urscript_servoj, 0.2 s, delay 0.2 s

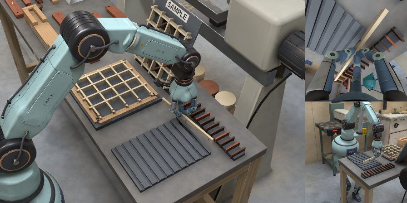R joints 5 28 89 1 54 -13, 525 -49 95, 0 -1 -100, 99 13 0, 2, tips 0 -11 146, 5 6 143, -5 6 143. Torso joints 244. Base. Camera -65 -781 1092, 38 59 -71, 84 -55 -1
servoj([0.0893, 0.4958, 1.5458, 0.0115, 0.9370, -0.2297])
rq_move(252)
set_thumb([0.000, -0.011, 0.146])
set_index([0.005, 0.006, 0.143])
set_middle([-0.005, 0.006, 0.143])
set_torso([0.244])
set_base([0.000, 0.000, 0.0000])

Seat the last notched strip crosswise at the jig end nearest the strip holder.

servoj([0.0082, 0.4150, 1.6865, -0.0052, 0.8731, -0.4510])
rq_move(213)
set_thumb([0.000, 0.015, 0.129])
set_index([-0.019, -0.011, 0.122])
set_middle([0.019, -0.011, 0.121])
set_base([0.000, 0.000, 0.0001])
